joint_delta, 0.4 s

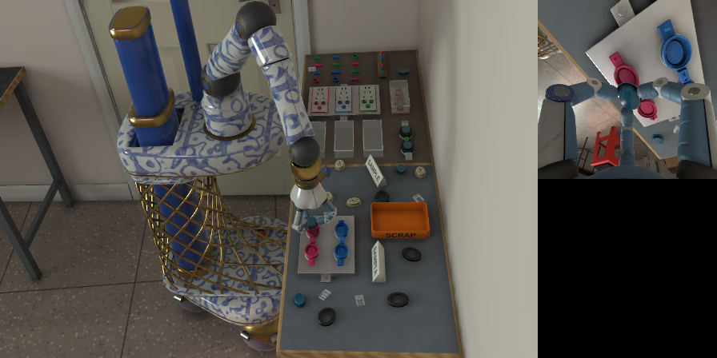R joints 46 35 -9 112 9 34 0, 318 -343 816, -1 0 -100, 50 -87 -1, 30, tips 0 -23 132, 21 10 132, -20 11 132. Torso joints 500. Base. Camera 453 -1505 2035, -14 73 -67, 99 10 -11

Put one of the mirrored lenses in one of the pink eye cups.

R505514509507508482493485t500504498i492497495m508498496
